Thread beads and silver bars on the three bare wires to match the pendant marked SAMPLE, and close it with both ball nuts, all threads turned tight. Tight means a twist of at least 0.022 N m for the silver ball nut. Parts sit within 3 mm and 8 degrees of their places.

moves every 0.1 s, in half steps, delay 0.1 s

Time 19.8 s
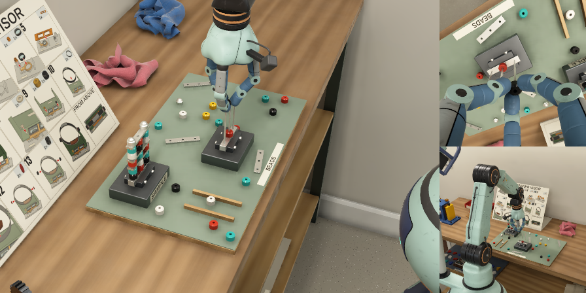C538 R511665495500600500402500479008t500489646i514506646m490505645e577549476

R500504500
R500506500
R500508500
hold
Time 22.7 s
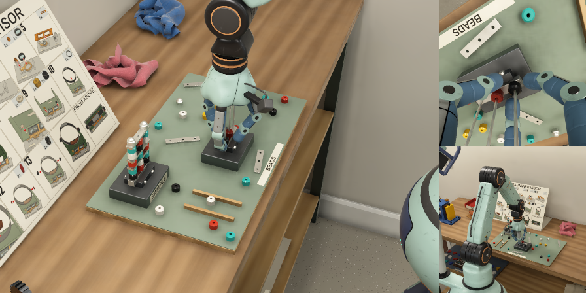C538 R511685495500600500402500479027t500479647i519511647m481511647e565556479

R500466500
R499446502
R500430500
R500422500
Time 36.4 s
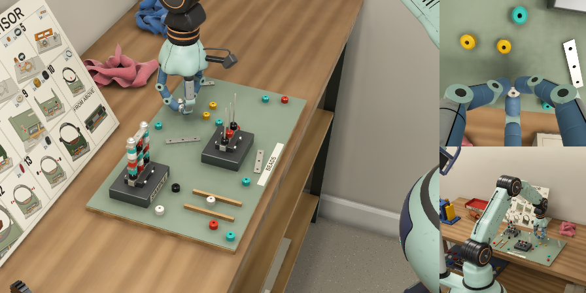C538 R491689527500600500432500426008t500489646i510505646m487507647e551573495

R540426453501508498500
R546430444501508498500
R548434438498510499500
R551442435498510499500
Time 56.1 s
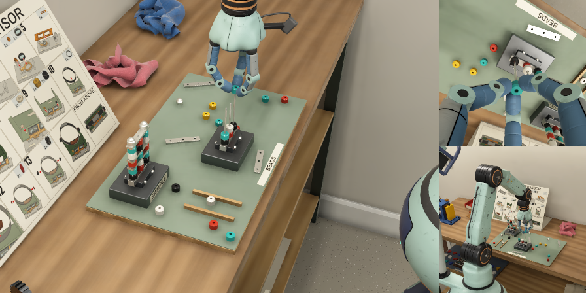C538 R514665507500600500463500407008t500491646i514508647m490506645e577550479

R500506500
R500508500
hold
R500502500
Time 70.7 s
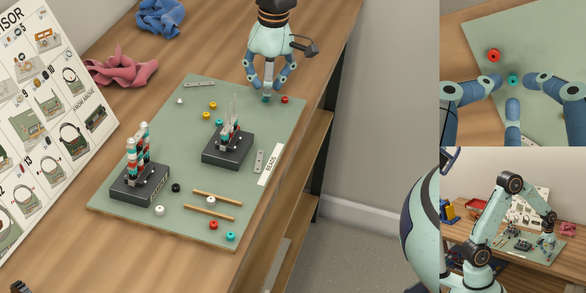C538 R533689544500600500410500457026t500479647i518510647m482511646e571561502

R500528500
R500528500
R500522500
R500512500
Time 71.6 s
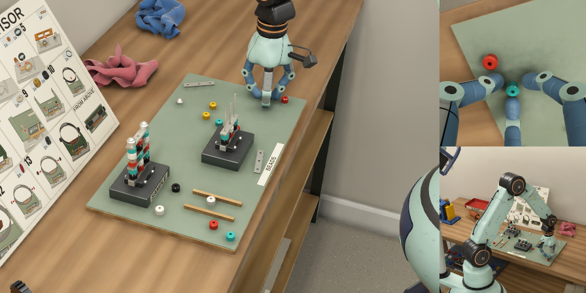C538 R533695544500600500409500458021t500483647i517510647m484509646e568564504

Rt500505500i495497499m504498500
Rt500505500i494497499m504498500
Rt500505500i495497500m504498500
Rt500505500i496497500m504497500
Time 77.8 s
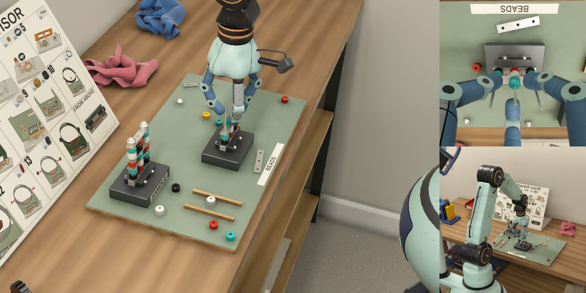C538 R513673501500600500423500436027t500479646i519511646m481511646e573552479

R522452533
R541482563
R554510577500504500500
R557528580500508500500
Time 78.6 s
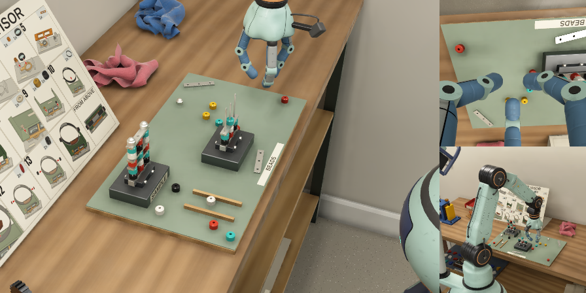C538 R532672528500600499419500441027t500479646i519511646m481511646e580551489

R548558567502508501500
R542560559502506499500
R526554540501504498500
R515544523
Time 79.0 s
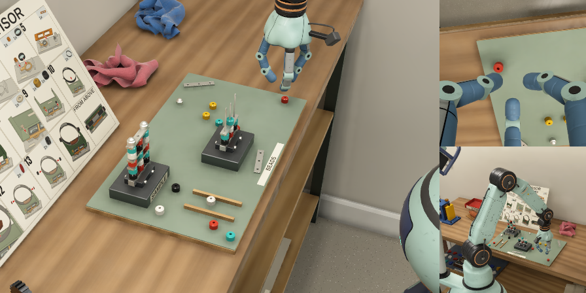C538 R541685542500600500416500446027t500479646i519511646m481511646e576557500

R506526510
R501508502502500501500
hold
hold
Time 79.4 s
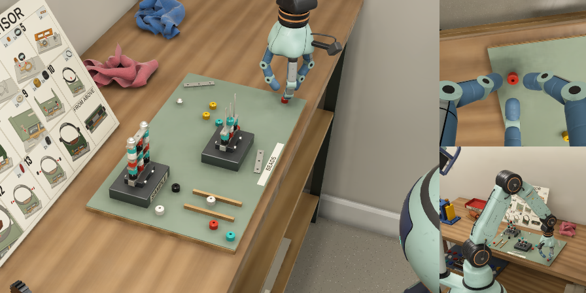C538 R543689544500600500416500446027t500479646i519511646m481511646e575558502

R500514500
R500528500
R500530500
R500522500
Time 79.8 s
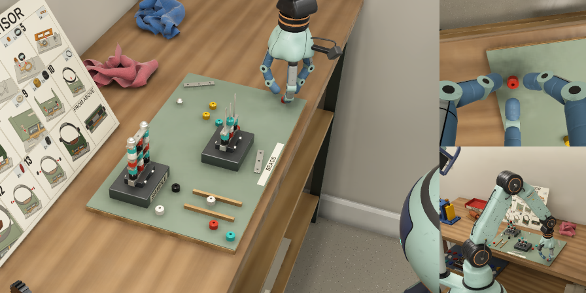C538 R543692544500600500416500446027t500479646i519511646m481511646e574560503

R500510500
hold
hold
Rt500505500i496498500m504498500
hold
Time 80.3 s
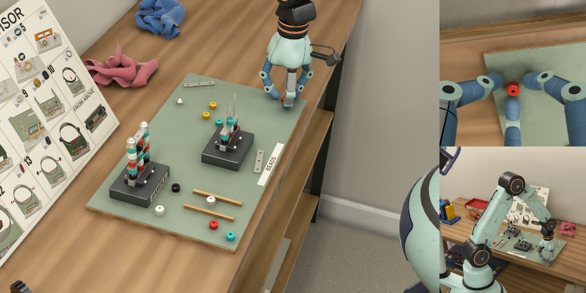C538 R543695544500600500416500446027t500479646i519511646m481511646e573561505

Rt500505500i496498500m504498500
Rt500505500i496498500m504498500
Rt500505500i496498500m504498500
Rt500505500i496497500m504497500
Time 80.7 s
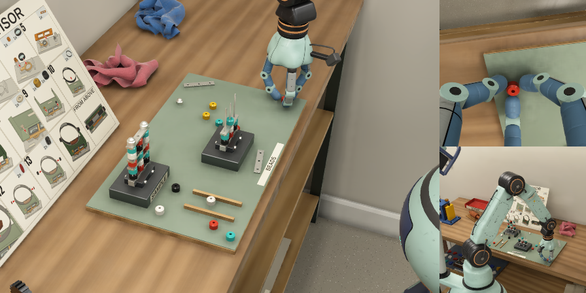C538 R543695544500600500416500446016t500486646i514508646m485509647e573561505

Rt500505500i496497500m505497500
Rt500501499i499499499m502499499
Rt500503498i495497497m506497497
Rt500506496i491495494m510494494
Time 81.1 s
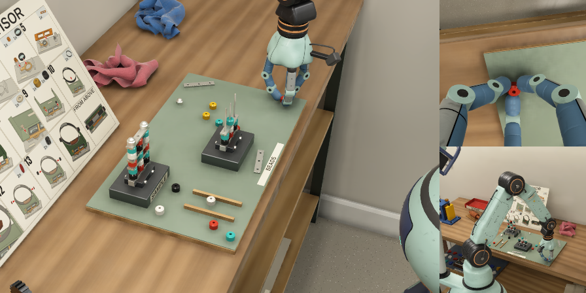C538 R543695544500600500416500446012t500488647i512507647m486508647e573561505

Rt500508496i489494494m512493493
Ri490495495
R500496500i491495495
R500486500m511494494
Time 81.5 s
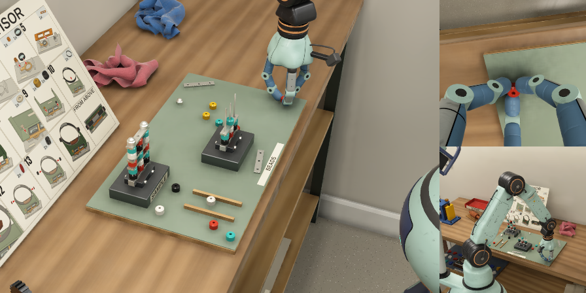C538 R543695544500600500416500446009t500489646i510506646m487507646e573561505

R494468492500502500500
R485448479
R474434460500506500500
R463432444500512500500
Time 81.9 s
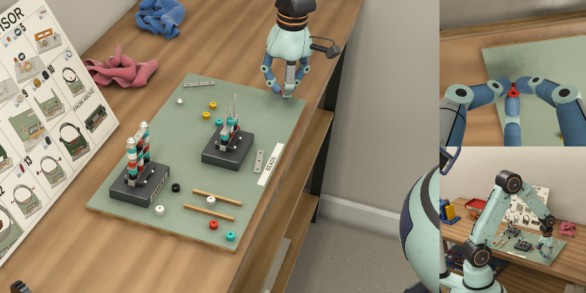C538 R541688542500600500415500447009t500489646i510506646m487507646e575557500

R456434434500516500500
R453438429500518500500
R452444425498520499500
R450448424498520499500
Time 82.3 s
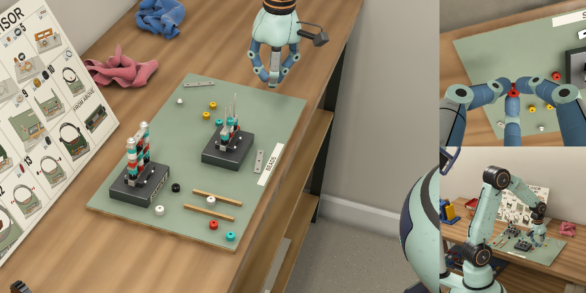C538 R531672526500600501409500458009t500489646i510506646m487507646e581549485

R449450422500520500500
R447454421500518500500
R447464419498518499500
R445474419498516501500
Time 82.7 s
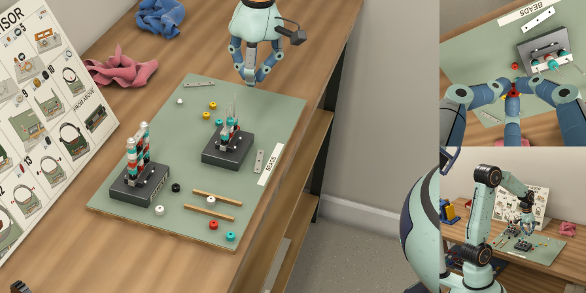C538 R519661508501600501404501472009t500489646i510506646m487507646e582547477

R452492431498512501500
R469514454
R483522477
R494514492
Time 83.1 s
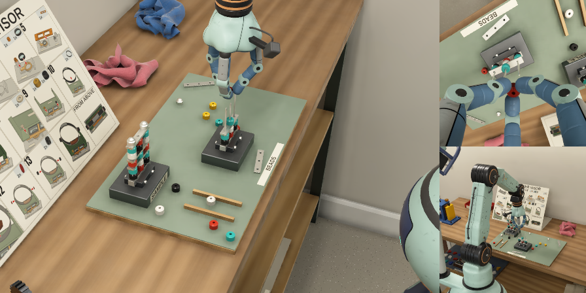C538 R511661496500600500402500479009t500489646i510506646m487507646e579548475

hold
hold
hold
R502510499
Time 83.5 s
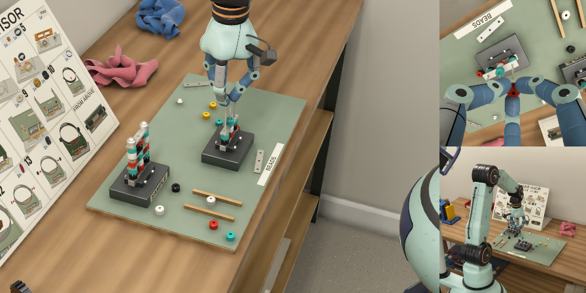C538 R510662495500600500402500479009t500489646i510506646m487507646e578549475

R505518497
R504514499i491496496
R502506501
hold
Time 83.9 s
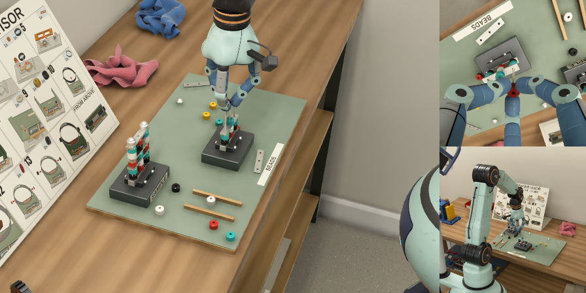C538 R511665495500600500402500479009t500489646i510506646m487507646e577549476

R500502500
R500506500
R500508500
R500506500
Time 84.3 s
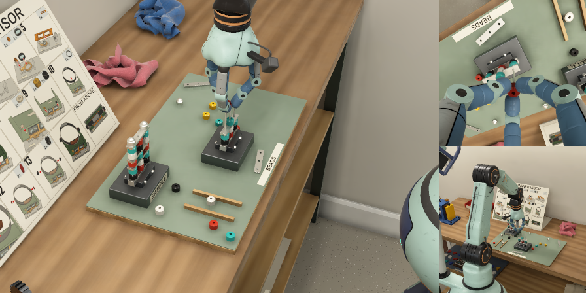C538 R511666495500600500402500479009t500490646i510507646m487507646e576549476

hold
hold
hold
R500522500
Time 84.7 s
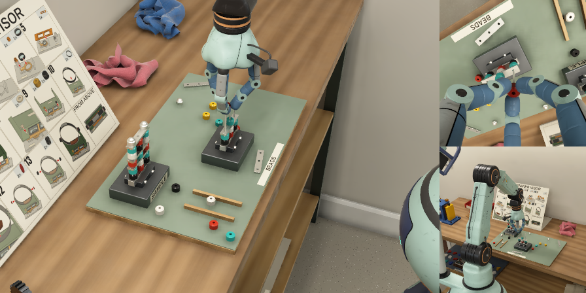C538 R511666495500600500402500479009t500490646i510507646m487507646e576549476

R500546500
R500554500
R502548501
R502528501
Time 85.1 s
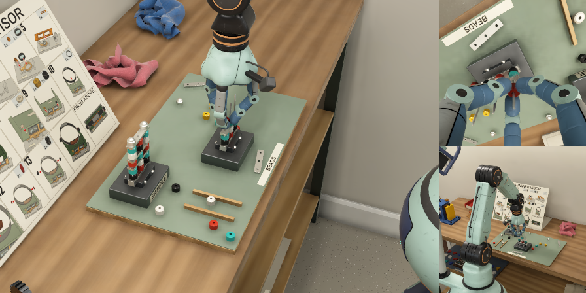C538 R511676495500600500402500479009t500490646i510507646m487507646e571552477

hold
R501500498
hold
Rt500505498i494496497m509496496
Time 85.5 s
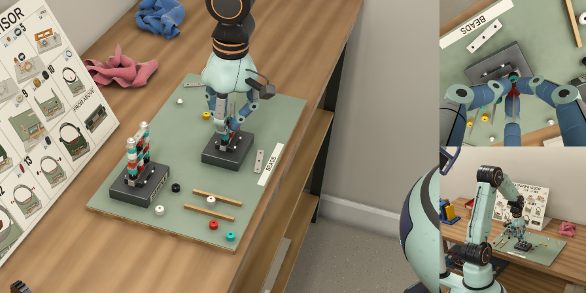C538 R511678495500600500402500479009t500490646i510507646m487507646e569553478

Rt500502499i498499499m503499499
Rt500499500i501501500m499501500
Rt500497500i503502500m497501500
Rt500495500i504502500m496502500
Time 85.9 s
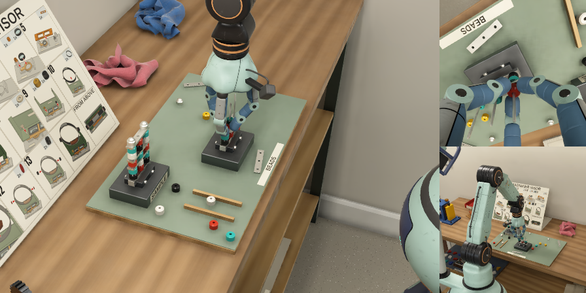C538 R511678495500600500402500479013t500488646i512508646m485508647e569553478

Rt500491500i507503500m494504499
Rm497503500
Rm499501500
hold
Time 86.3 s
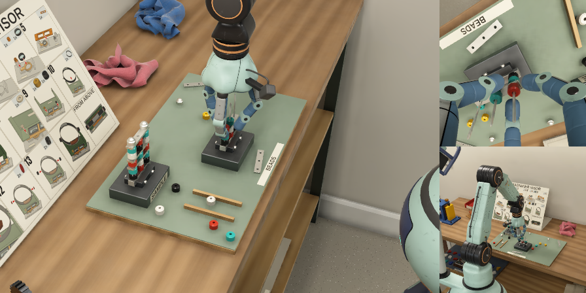C538 R511678495500600500402500479027t500479646i518511646m480511646e569553478

hold
R500496500m501500500
R500474500
R499450502
R500428500
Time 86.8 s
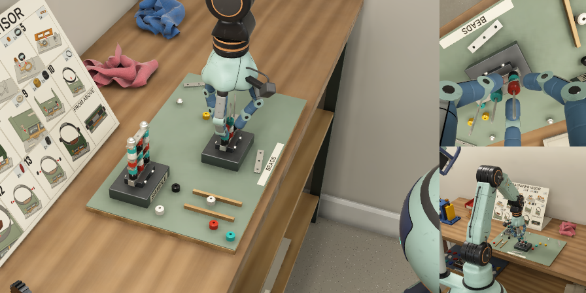C538 R511674495500600500402500479026t500479646i518511646m481511646e573551477

R500424494
R495456464
R490502431
R488528414501502498500
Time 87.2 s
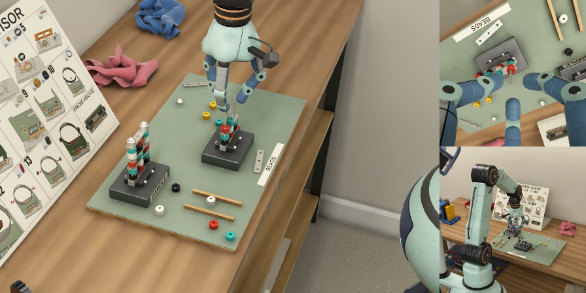C538 R511662489500600500402500479026t500479646i518511646m481511646e578548473

R491536412
R492540415500502500500
R491544419499502502500
R490548423
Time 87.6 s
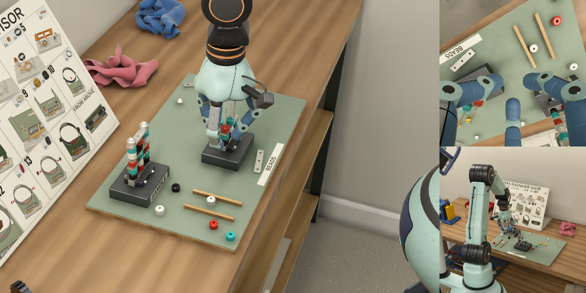C538 R509670472501600501402501480026t500479646i518511646m481511646e574550469

R491550425498502499500
R492554431
R493556442499502502500
R495550464499502502500
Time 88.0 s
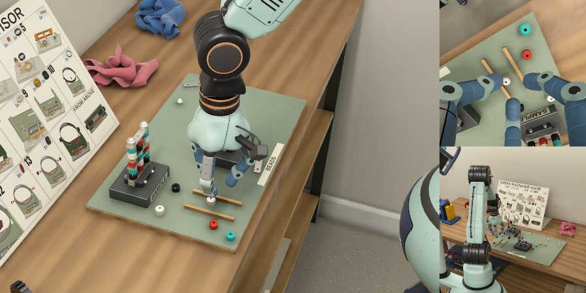C538 R506681456501600500402501482026t500479646i518511646m481511646e565555463

R499538481
R500520494
hold
hold
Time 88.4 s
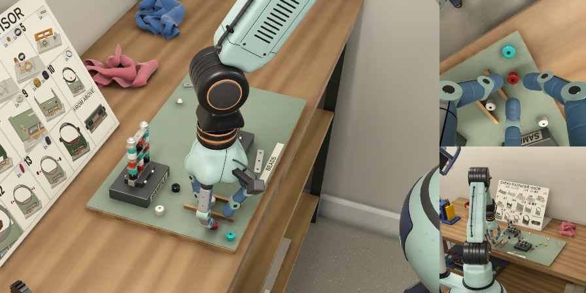C538 R506689450500600500402500483026t500479646i518511646m481511646e559559460

hold
R500516500
R500530500
R500530500
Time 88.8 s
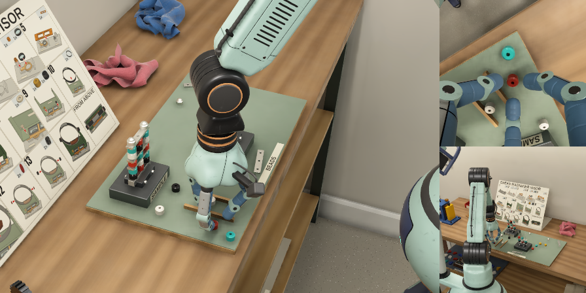C538 R506692450500600500402500483026t500479646i518511646m481511646e558560460

R500522500
hold
hold
R500502500
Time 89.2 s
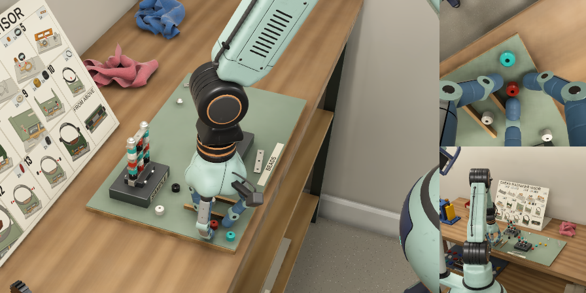C538 R506695450500600500402500483026t500479646i519511646m482511646e555562460

hold
Rt500504500i497498500m504497500
hold
Ri496498500
Rt500504501i496498501m505497500
hold
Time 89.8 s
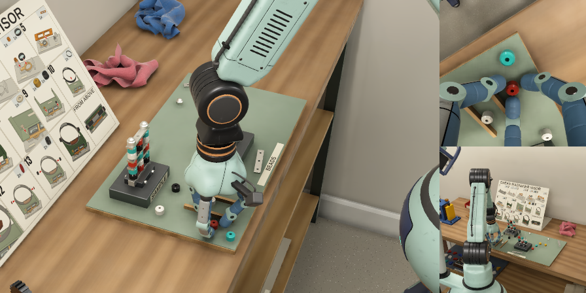C538 R506695450500600500402500483019t500483646i515509646m484509647e555562460

Rt500504500i496497500m505497500
Rt500506500i495497500m505497500
Ri495496500m505497500
Rt500501499i498498498m503499498
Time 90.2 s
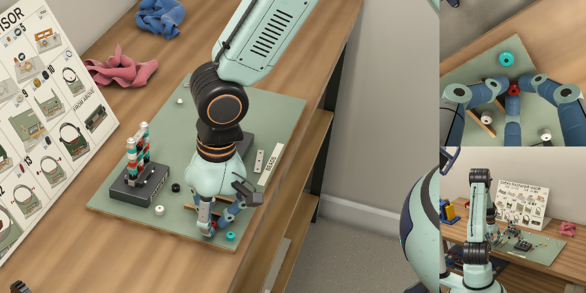C538 R506695450500600500402500483012t500488647i513508648m487507648e556562460

Rt500504497i493495496m507496496
Rt500507495i489493493m511494493
Rt500509495i488493493m512493493
R502500501t500508496
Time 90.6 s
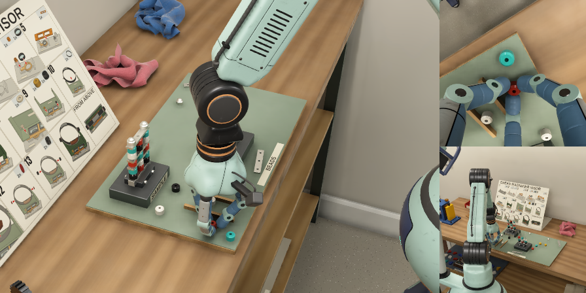C538 R506695450500600500402500483010t500488646i512507647m488507647e556562460

R502492501i489494494
R499478502i489495494m511493493
R500454508500496500500
R504432518500488500500
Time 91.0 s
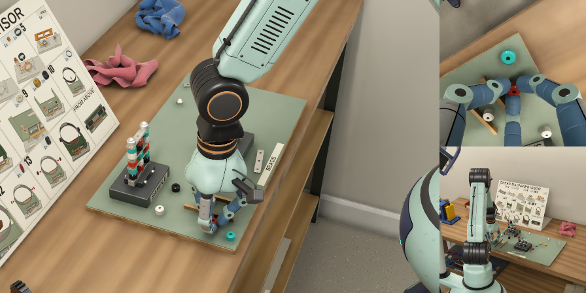C538 R506693450500600500402500483009t500489646i512507646m489507646e557561460

R507422537500474500500
R510422556501460498500
R511430573499450498500
R512442584498446499500
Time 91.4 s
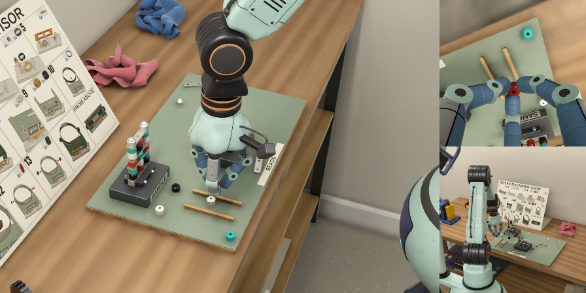C538 R507677458500600500407500464009t500489646i511507646m488506646e568553464

R513454590500446500500
R514462595502446499500
R515468597502446499500
R515474599500446500500
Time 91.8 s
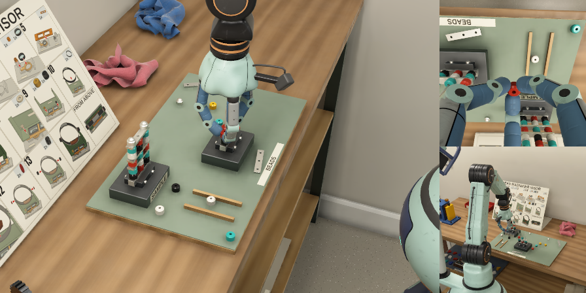C538 R511665481500600500432500426009t500489646i511507646m488506646e579548472

R515482597500450500500
R514488593502460501500
R509498573502476501500
R505506549502488499500
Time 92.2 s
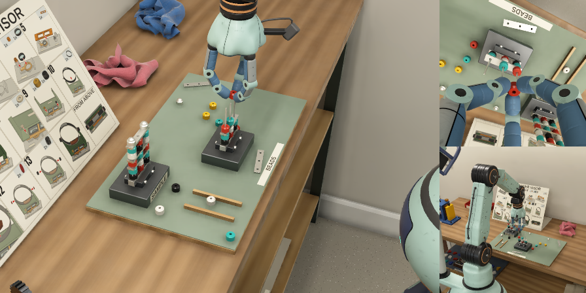C538 R514661500500600499458499409009t500489646i511507646m488506646e580548476

R503506526
R502504507
Ri488496494m511493494
hold
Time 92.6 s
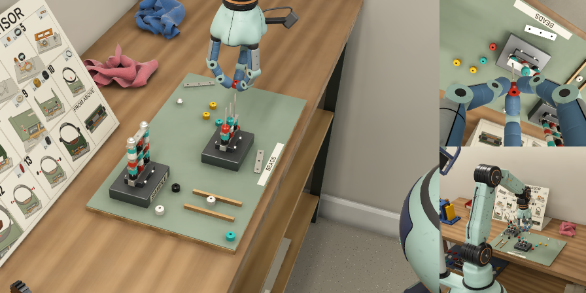C538 R515662506500600500463500407009t500489646i511507646m488506646e579549478

hold
R499510502
R501518502i490493494m513495494
R501516502t500506497i492493496m511497495
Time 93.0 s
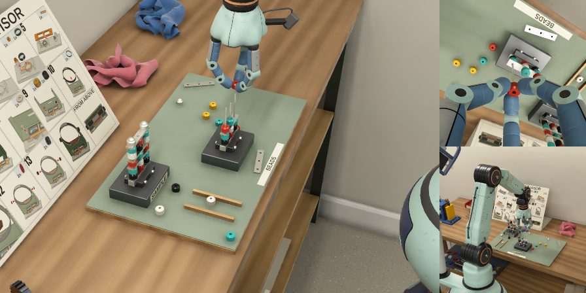C538 R515663506500600500463501407009t500489646i510509646m487505646e579549478

Rt500505498i494494497m510498496
R500502500
R500502500i493495496
R500506500
